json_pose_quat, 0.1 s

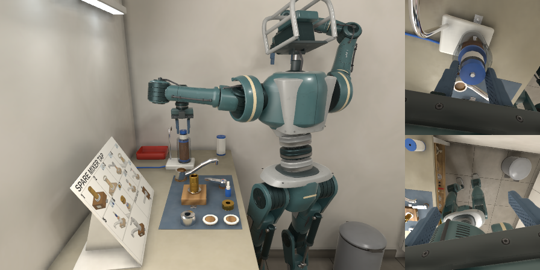R 320 -146 533, 0 0 -100, 0 -100 0, 110. L 400 373 197, -1 0 -100, -31 -95 1, 43. Base. Camera -826 674 570, 91 -30 -30, -32 -95 -2
{"right": {"position": [0.320, -0.146, 0.533], "rotation": [0.001, 1.000, 0.000, 0.000], "gripper": 0.110}, "left": {"position": [0.400, 0.373, 0.197], "rotation": [0.002, 0.988, -0.155, -0.006], "gripper": 0.043}, "base": [0.000, 0.000, 0.000]}

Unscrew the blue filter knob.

{"left": {"position": [0.400, 0.373, 0.198], "gripper": 0.008}}
